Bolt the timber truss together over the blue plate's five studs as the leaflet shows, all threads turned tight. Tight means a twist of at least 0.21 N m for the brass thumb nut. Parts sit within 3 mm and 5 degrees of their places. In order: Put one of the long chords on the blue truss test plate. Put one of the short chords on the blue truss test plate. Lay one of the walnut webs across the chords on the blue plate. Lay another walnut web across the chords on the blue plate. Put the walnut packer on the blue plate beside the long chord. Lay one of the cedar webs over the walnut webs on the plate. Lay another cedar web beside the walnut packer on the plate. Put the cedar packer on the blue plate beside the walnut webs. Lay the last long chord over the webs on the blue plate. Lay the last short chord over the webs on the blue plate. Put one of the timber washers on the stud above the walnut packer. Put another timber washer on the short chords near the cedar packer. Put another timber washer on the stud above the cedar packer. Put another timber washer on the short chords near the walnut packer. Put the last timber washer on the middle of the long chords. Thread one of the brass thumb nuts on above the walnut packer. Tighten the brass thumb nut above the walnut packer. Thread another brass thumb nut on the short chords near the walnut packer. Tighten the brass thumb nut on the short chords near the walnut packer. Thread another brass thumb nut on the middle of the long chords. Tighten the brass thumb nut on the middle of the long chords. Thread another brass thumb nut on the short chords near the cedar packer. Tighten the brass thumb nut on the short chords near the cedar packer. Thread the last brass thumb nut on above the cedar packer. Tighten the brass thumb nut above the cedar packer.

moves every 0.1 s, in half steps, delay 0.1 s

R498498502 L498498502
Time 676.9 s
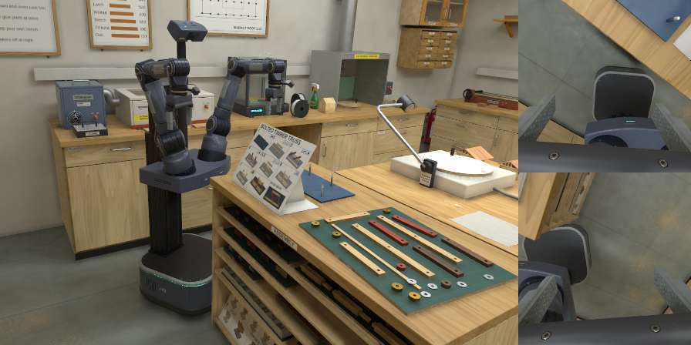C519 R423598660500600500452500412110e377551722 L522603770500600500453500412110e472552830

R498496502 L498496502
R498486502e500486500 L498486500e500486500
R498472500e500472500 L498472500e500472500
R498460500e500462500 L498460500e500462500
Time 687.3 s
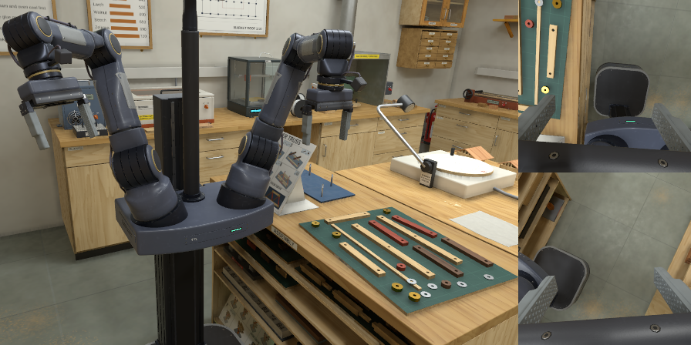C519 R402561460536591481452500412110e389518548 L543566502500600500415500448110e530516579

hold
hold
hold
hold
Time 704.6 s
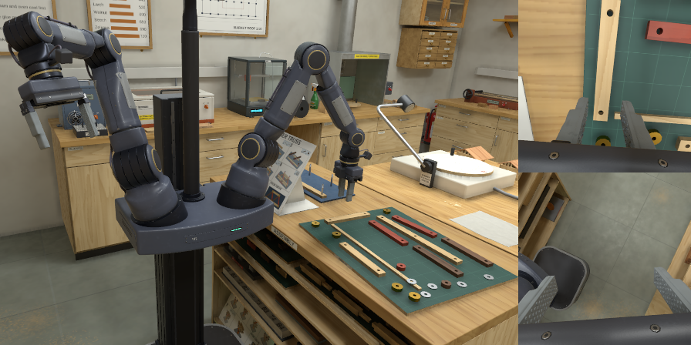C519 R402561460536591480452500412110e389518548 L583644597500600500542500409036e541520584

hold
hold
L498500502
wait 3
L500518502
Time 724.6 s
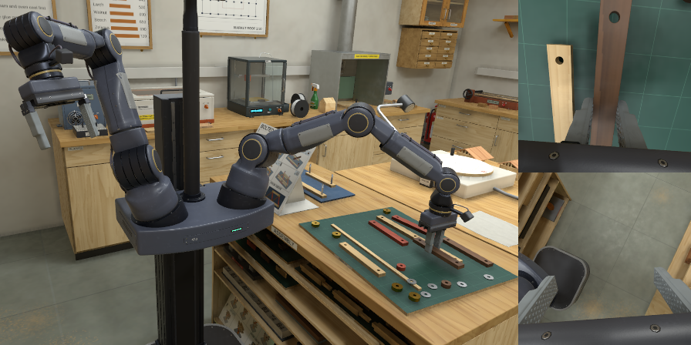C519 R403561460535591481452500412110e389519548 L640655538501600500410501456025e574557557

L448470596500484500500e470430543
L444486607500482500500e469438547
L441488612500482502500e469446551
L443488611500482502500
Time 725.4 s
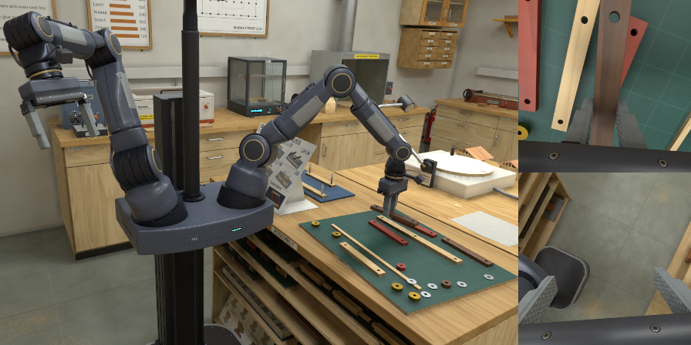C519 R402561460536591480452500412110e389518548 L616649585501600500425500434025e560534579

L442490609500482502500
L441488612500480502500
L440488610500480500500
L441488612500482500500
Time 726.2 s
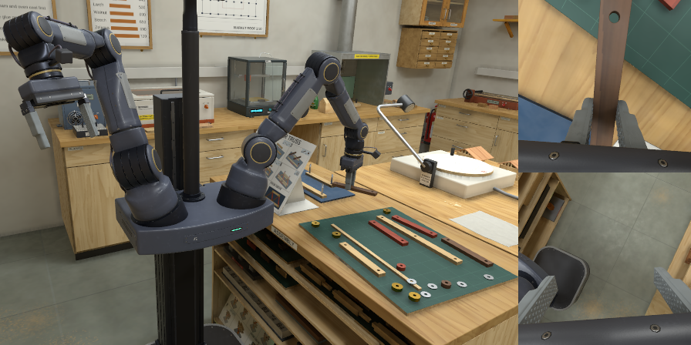C519 R402561460536591480452500412110e389518548 L591644632501600500446500416025e551529596

L440488610500482502500
L443488611500482502500
L443490611500482500500
L444490609500482500500
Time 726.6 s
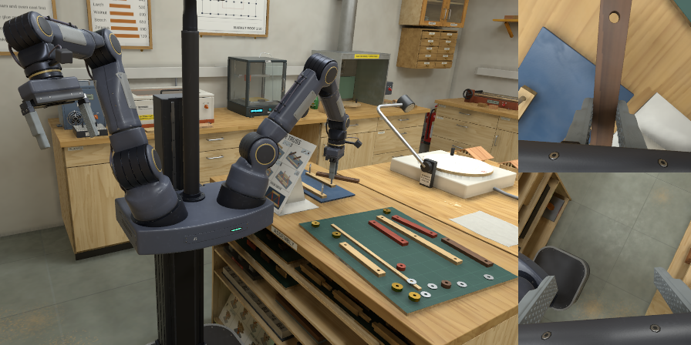C519 R402561460536591480452500412110e389518548 L578642657500600500458500409025e552532604

L442490609502482500500
L441488612502482500500
L441488612502480500500
L441488612500480500500
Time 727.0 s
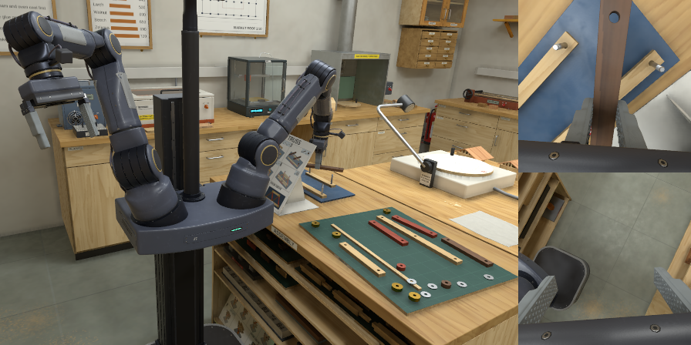C519 R402561460536591480452500412110e389518548 L566640681500600500471500404025e553539616

L442490609500482500500
L442490609502482500500
L442488608502482500500
L444494605502482500500
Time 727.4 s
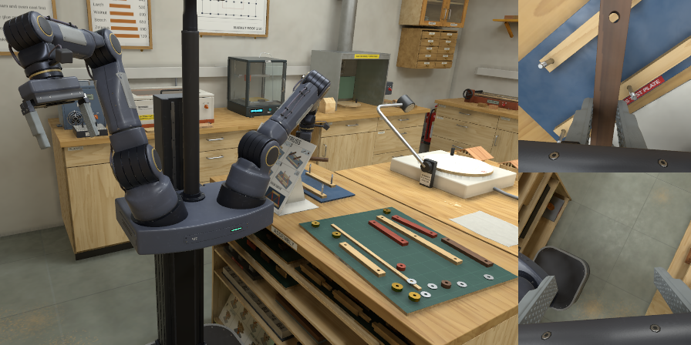C519 R402561460536591480452500412110e389518548 L553638705500600500485500401025e550550632

L448502598500484500500
L460514575500488500500
L476526544502492500500
L491524518
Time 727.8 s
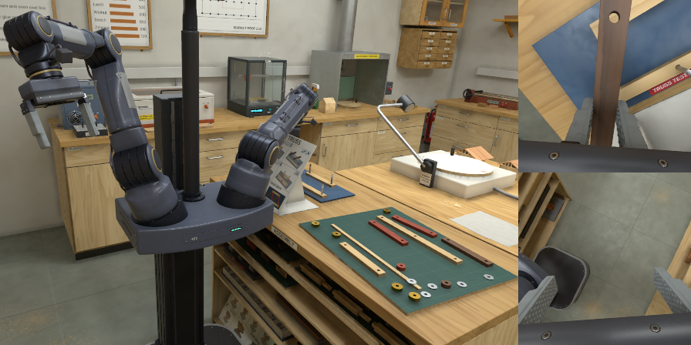C519 R402561461536591480452500412110e389518548 L544641721500600499494499400025e543563645

hold
L500500500
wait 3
L501498496
L501498494
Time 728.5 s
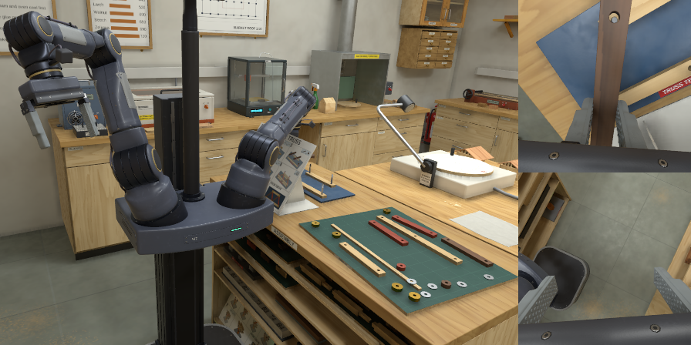C519 R402561460536591480452500412110e389518548 L544643722500600500495500400025e542564646

hold
hold
hold
L503508495500496498500
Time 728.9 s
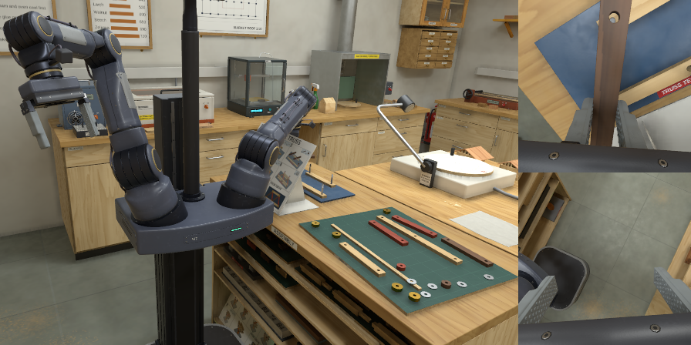C519 R402561460536591480452500412110e389519548 L544643722500600500495500400025e543564646

L505518495500494498500e509514502
L504524497500498500500
L502524498500504500500
L500522498
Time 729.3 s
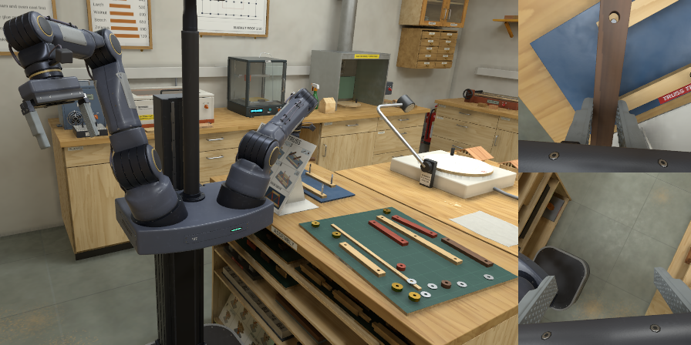C519 R402561460536591480452500412110e389519548 L545648721500600500496500400025e544567646

L499520496
L499516496
L500514498
L498514500494500501500
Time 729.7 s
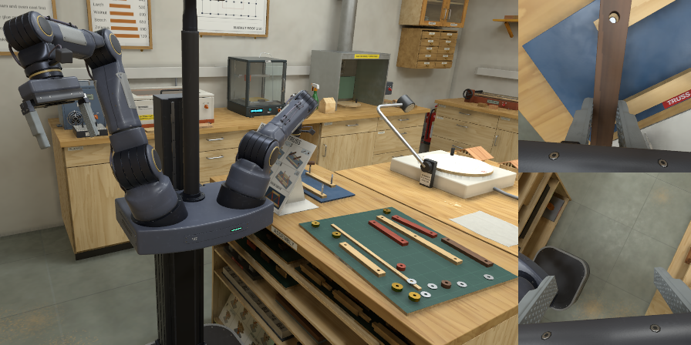C519 R402561460536591480452500412110e389519548 L545651721500600500495500400025e544568647

L498520502490500500500
L498524502
L498526502
L502528500
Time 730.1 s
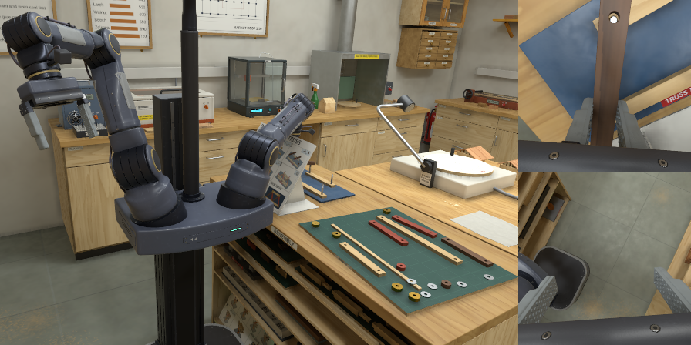C519 R402561460536591480452500412110e389519548 L544654722500600495495495400025e542573650

L506504501500500500500
L504500499
L502502500
L502502500
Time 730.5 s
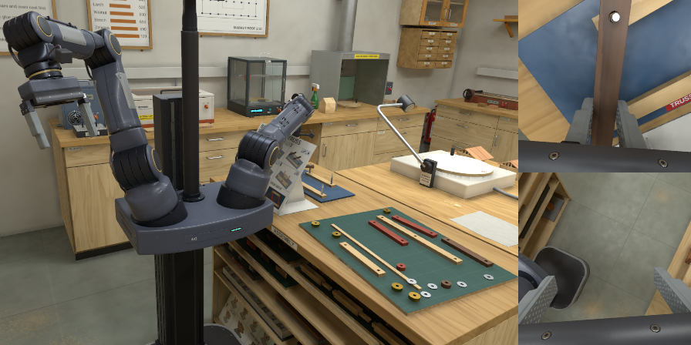C519 R402561460536591480452500412110e389519548 L544656722500600495495495400025e542574650

hold
hold
L502508500506500499500
L502520498510500498500
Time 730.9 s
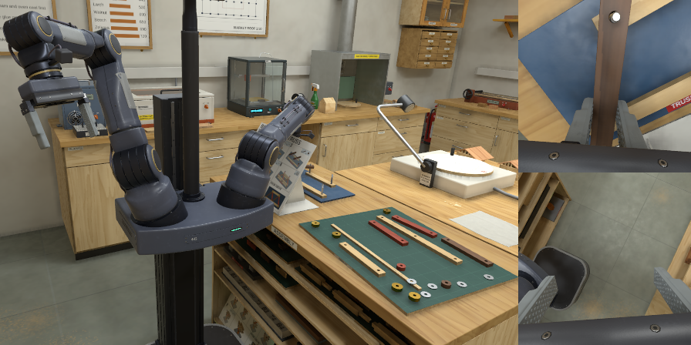C519 R402561460536591480452500412110e389519548 L544657722500600496495496400025e543574649

L503524495508500498500
L503522495
L502516498
L502508498500500500500
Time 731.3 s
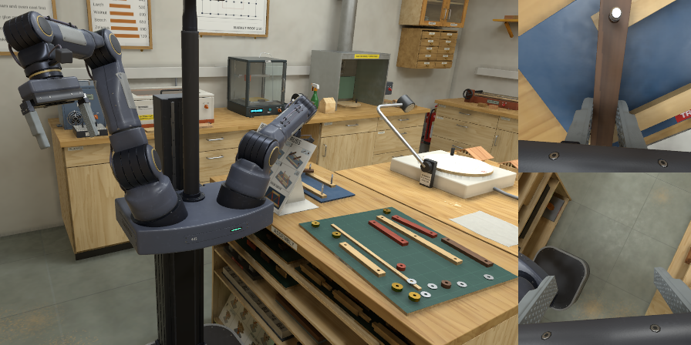C519 R402561460536591480452500412110e389519548 L544662721500600500495500400025e544574649

L502502498
hold
hold
L502500498500500500511
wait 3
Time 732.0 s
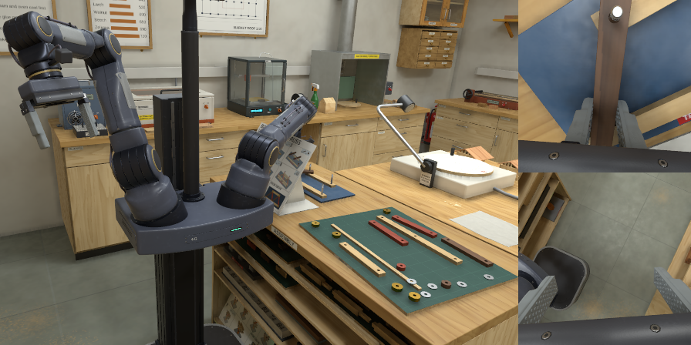C519 R402561460536591480452500412110e389519548 L544663721500600500495500400025e544574649

hold
L500498498
L500484498
L498460498
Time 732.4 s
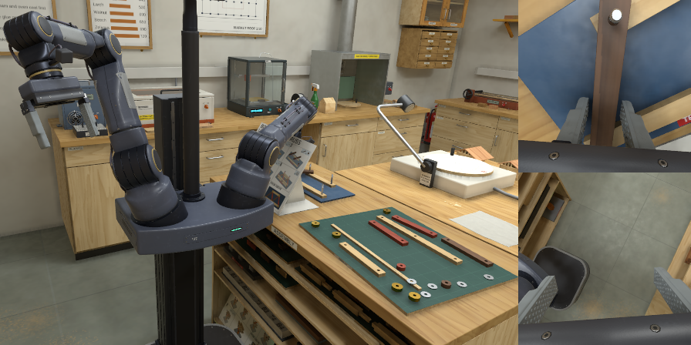C519 R402561460536591480452500412110e389519548 L545662721500600500495500400036e544574649

L502432491
L512412479500504500500
L536420454500510500500
L558452425500518500500
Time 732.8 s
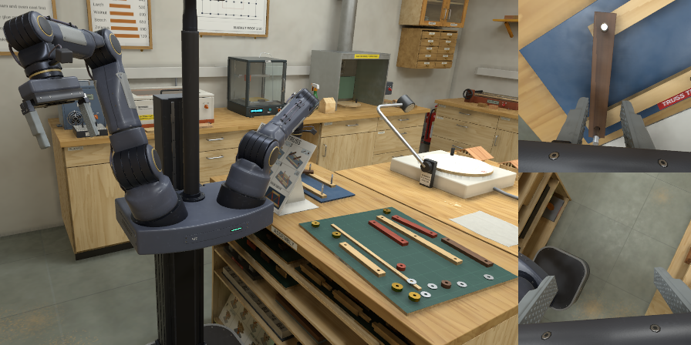C519 R402561460536591480452500412110e389519548 L548646717500600500492500400036e547562642

L573484406500522500500
L580494398500522500500e542448424
L578496399500522500500e536456427
L576496399498524500500
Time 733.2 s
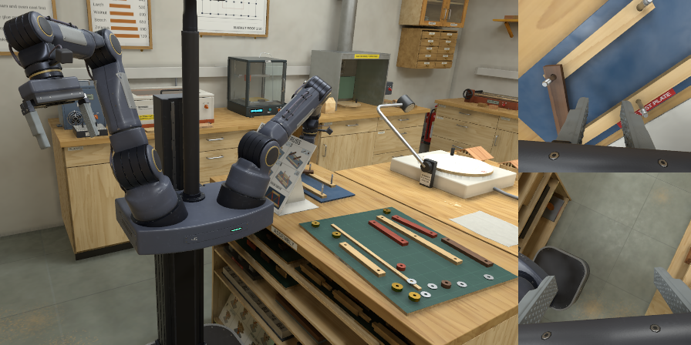C519 R402561460536591480452500412110e389519548 L565644696501600500476501403036e555550626

L576496399498524500500
L576498401500522500500
L578498401500522500500
L578498399500524500500
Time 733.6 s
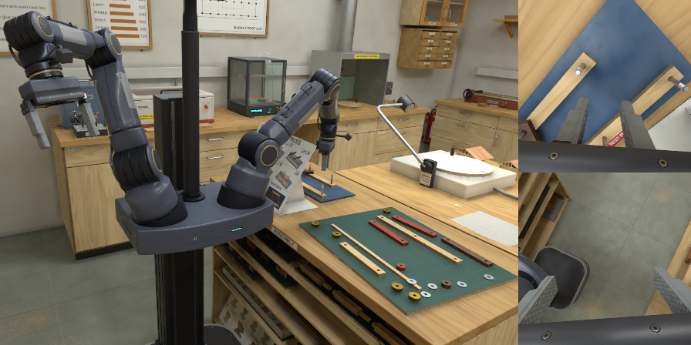C519 R402561460536591480452500412110e389519548 L582644675500600500459500409036e558542613

L576498399500522500500
L578496399500522500500
L578496399500524500500
L576496401500524500500
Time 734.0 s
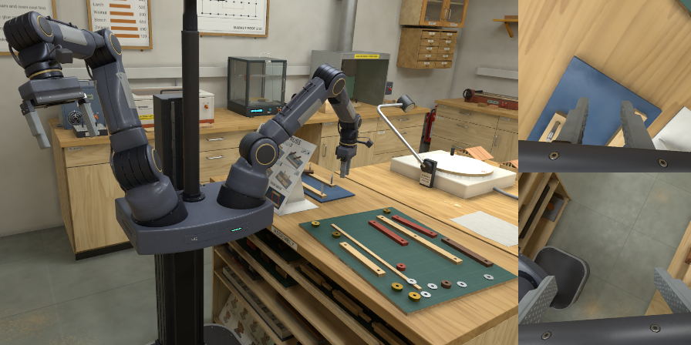C519 R402561460536591480452500412110e389519548 L599643653500600500444501417036e560539603

L576498401498522500500
L576498403498522500500
L578498399500524500500
L576496401500522498500
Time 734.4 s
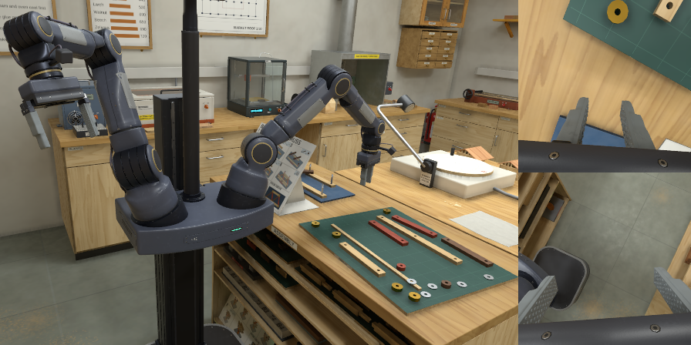C519 R402561460536591480452500412110e389519548 L616643632500600500430500428036e563540595

L576496401500522498500e526520458
L578498399500524500500
L576498401500524500500
L574498403500522498500
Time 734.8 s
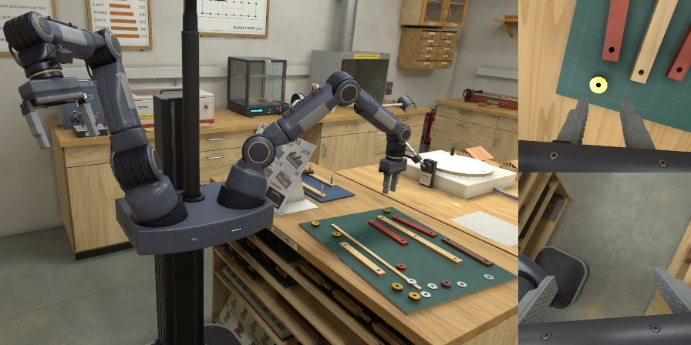C519 R402561460536591480452500412110e389519548 L633643610500600500419500442036e570545586

L574498403500522498500
L568498411500520500500
L558498423500518500500
L540498447500512498500
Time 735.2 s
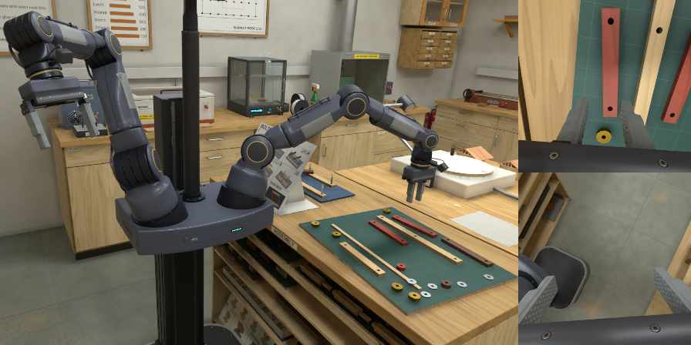C519 R403561460536591480452500412110e389519548 L648643591500600500411500455036e576555579

L521496471500506498500
L506496491
hold
hold
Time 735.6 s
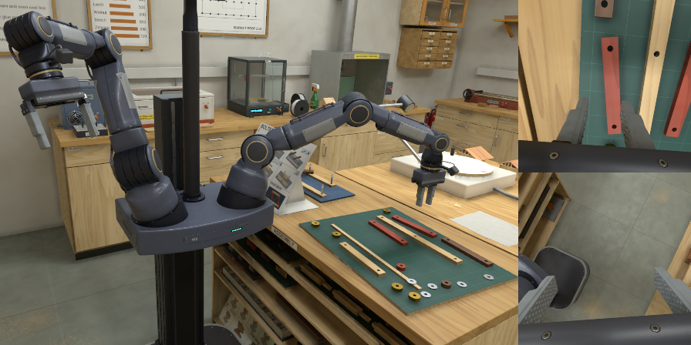C519 R403561460536591480452500412110e389519548 L652642587501600500410501457036e578558578

hold
hold
L497498505
hold
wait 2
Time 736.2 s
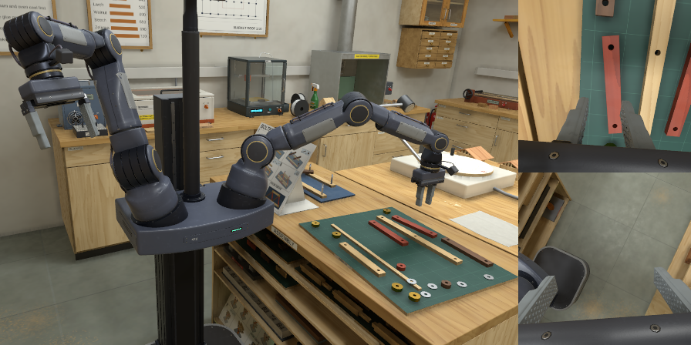C519 R403561460536591480452500412110e389519548 L651642588501600500410501457036e578557578

B503500500
B513500500
L498498498500502500500 B528499499
B542499499
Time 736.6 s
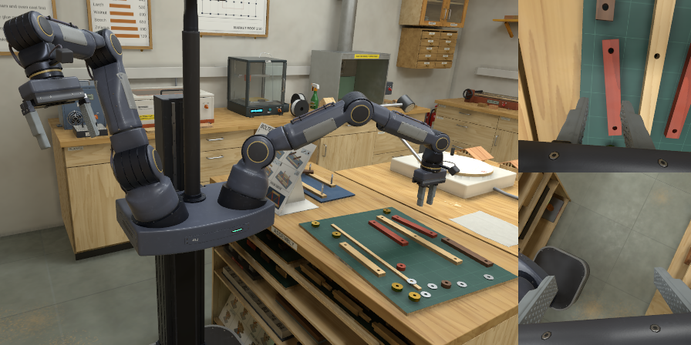C519 R405560456536591480452499412110e392519543 L654642583501600500409501458036e581557573

L502500491 B552499499
B557499499
B554498499
B548499499
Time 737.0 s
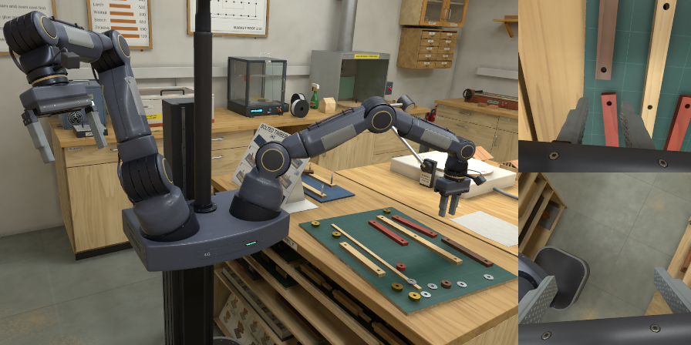C519 R417561434535591480452500412110e404519523 L666643561500600500409500458036e592557552

B538499499
B523499499
hold
hold
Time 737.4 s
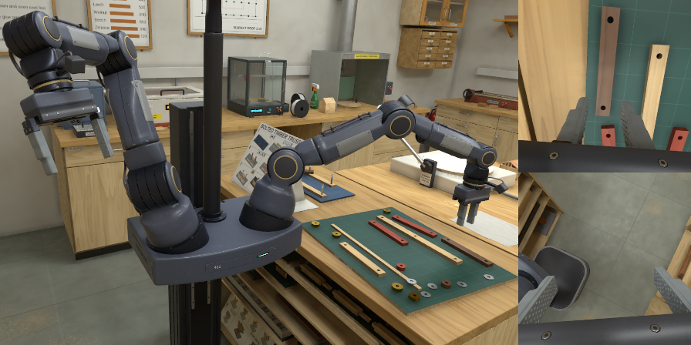C519 R422561425535591480452500413110e409519514 L672642551501600500409501458036e597557542

L496498503
hold
hold
hold
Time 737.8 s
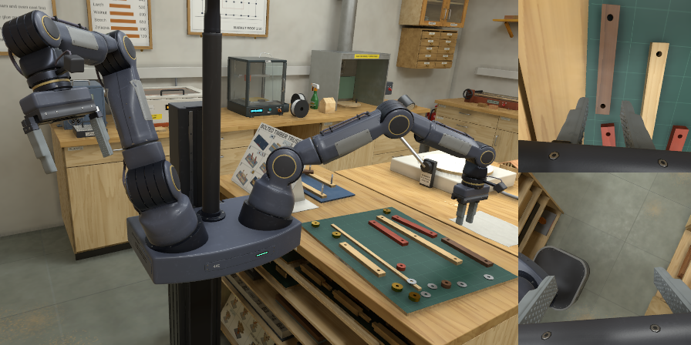C519 R422561425535591480452500413110e409519514 L671642551500600500409500459036e598558542

hold
L498516498
L499538496
L503562493500498500500
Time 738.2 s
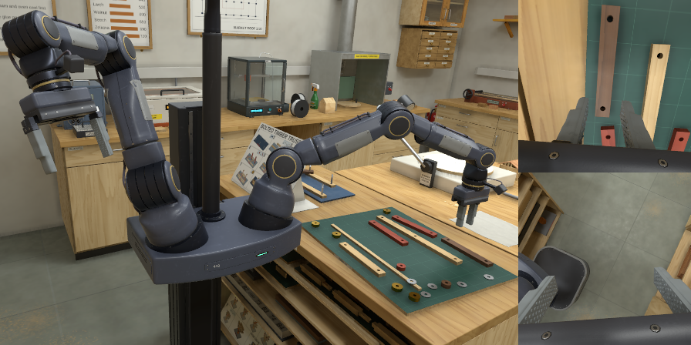C519 R421561425535591480452500413110e409519514 L671647551500600500409500459036e598559542

L502574491
L500572492
L501556496
L500538500
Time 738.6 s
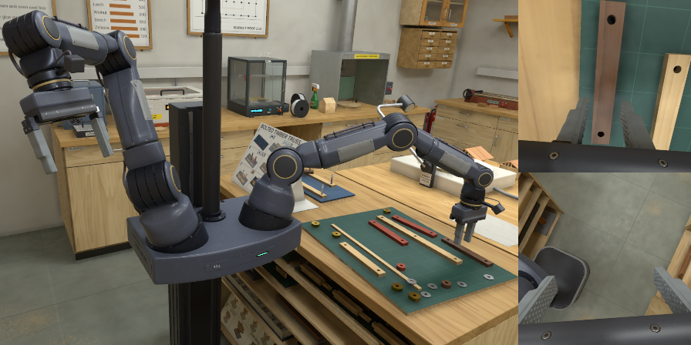C519 R422561425535591480452500413110e409519514 L672661550500600500409500458036e602568541

L498528500
L498514500
hold
hold
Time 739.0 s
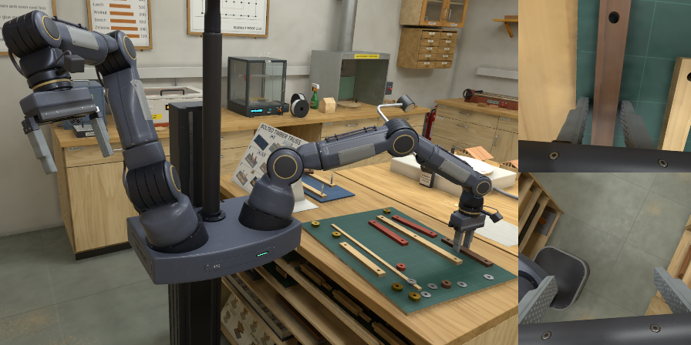C519 R422561425535591480452500413110e409519514 L672666550501600500409500458036e603571542

hold
hold
hold
L498498498
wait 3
L498496500500500500477
hold
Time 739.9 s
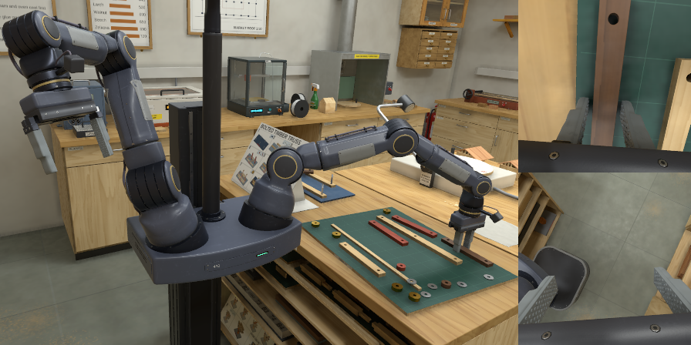C519 R422561425535591480452500413110e409519514 L672665549500600500409500458036e603571541

hold
L498498500
hold
hold
L498484500
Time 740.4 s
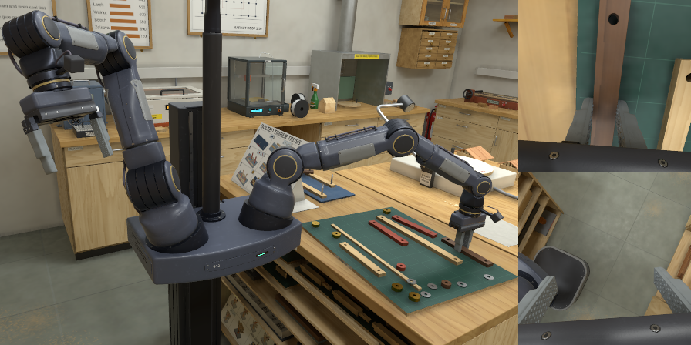C519 R421561425535591480452500413110e409519514 L672665549500600500409500458025e603571541

L498462500
L485442515500496500500
L464434542500490500500
L445444570500484500500
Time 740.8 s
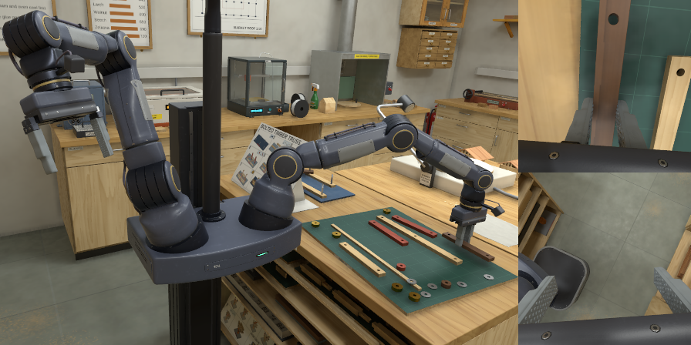C519 R422561425535591480452500413110e409519514 L670657551501600500410501456025e599561543

L430466589500480502500
L424482597500478502500
L422486599500478500500
L422486599500478500500
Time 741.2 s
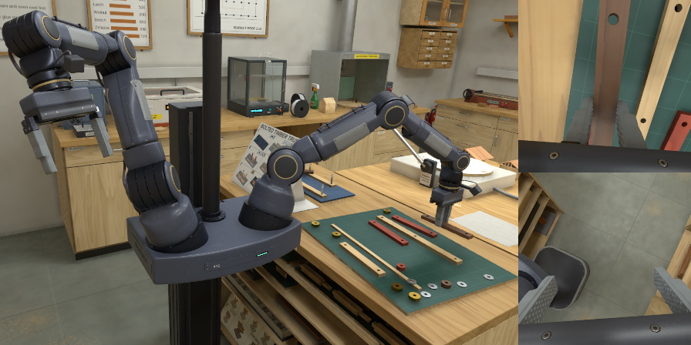C519 R421561426535591480452500413110e409519514 L655650571500600500418500443025e591548552

L422486599500478500500e470466533
L420486602500478500500
L420486600500478500500
L420486600500478500500
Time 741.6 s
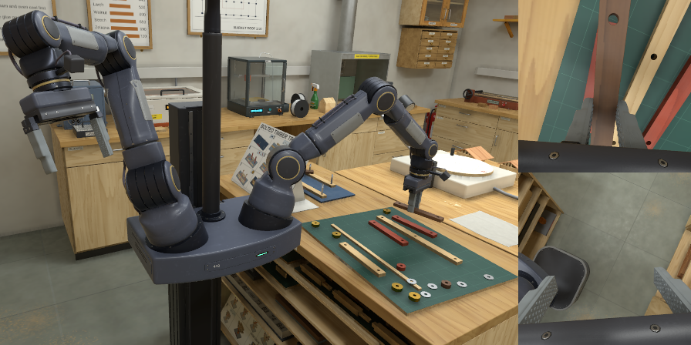C519 R421561426535591480452500413110e409519514 L639648592501600500429500430025e585541559

L422486599500478500500
L422486601500478502500
L422486599500478502500
L420486602500476500500
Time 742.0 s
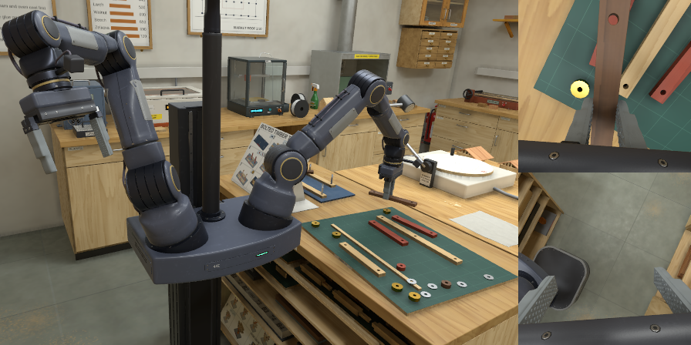C519 R421561426535591480452500413110e409519514 L622645614500600500441500419025e580539568

L420486602500476500500
L422486599500478500500
L422486599500478500500
L422486599502478500500
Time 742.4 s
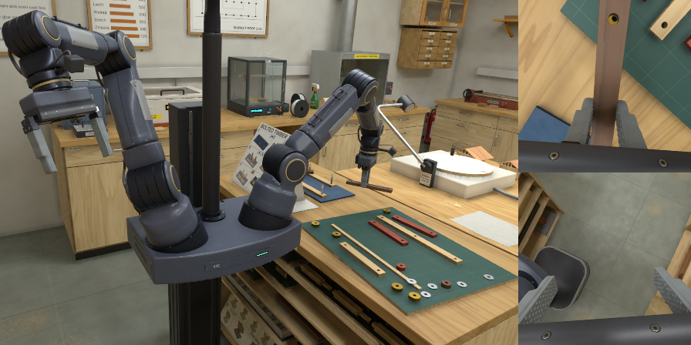C519 R421561426535591480452500413110e409519514 L605642636500600499456500410025e577541578

L422488599502478500500
L420486600500478500500
L424486597500478500500
L424486599502478500500
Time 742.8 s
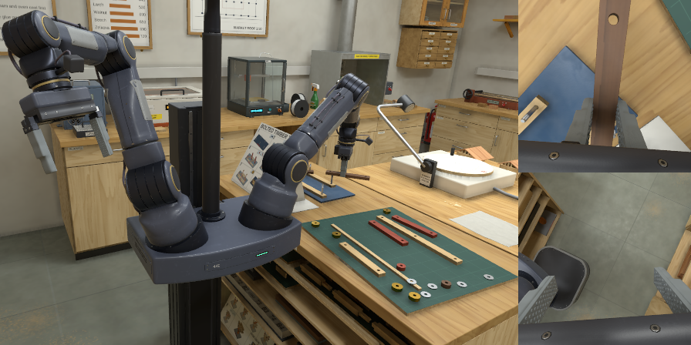C519 R421561426535591480452500413110e409519514 L588640658500600500472500404025e573548590

L422488599502476500500
L423492595500478500500
L428500590500480500500
L443512573502484500500
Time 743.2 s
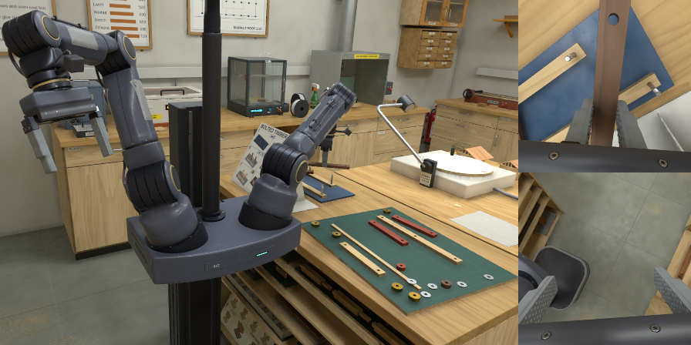C519 R421561426536591480452500413110e409519514 L571638679500600500488500401025e565559606

L466524542502490500500
L487524515e495526517
L496512503e503514505
hold
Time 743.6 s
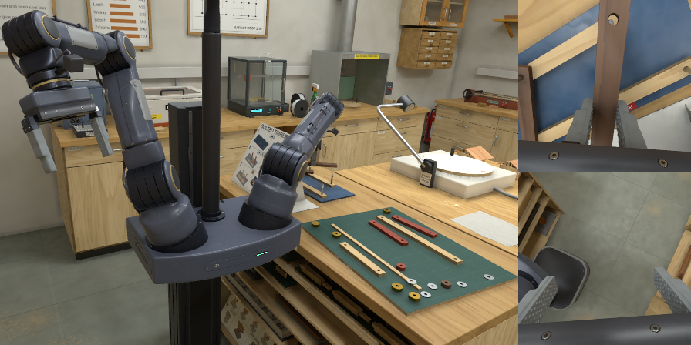C519 R421561426535591480452500413110e409519514 L565643687500600500495500400025e562565611

hold
hold
L500498498
hold
L501498496
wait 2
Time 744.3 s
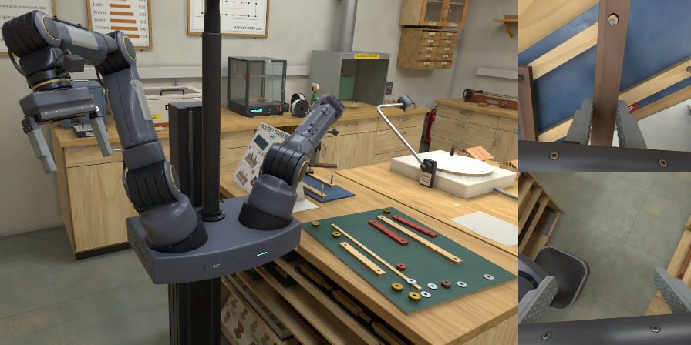C519 R421561426535591480452500413110e409519514 L565643687500600500494500400025e563565611

hold
L500510498500496500500
L500520498500494498500
L500526498500498498500
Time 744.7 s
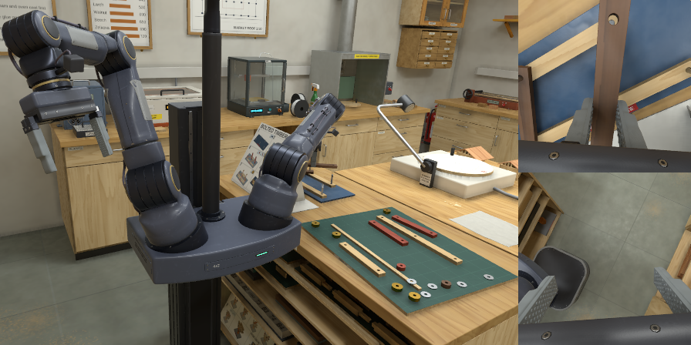C519 R421561426535591480452500413110e409519514 L565644687500600500496500400025e563566611

L500524500500504500500
L500522498
L500518498
L500516498
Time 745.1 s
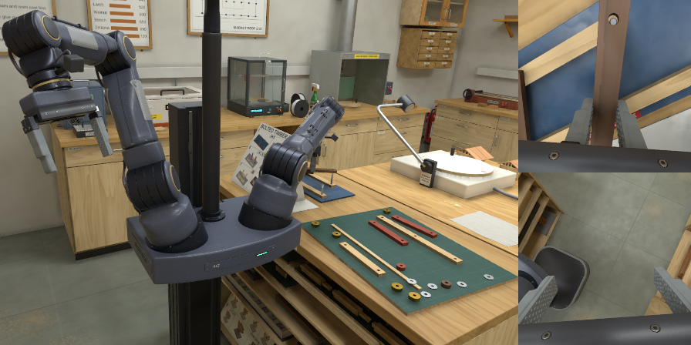C519 R421561426535591480452500413110e409519514 L565650687501600500495500400025e563569612

L500514498
L498514500494500501500
L496512501490500500500
L496510501
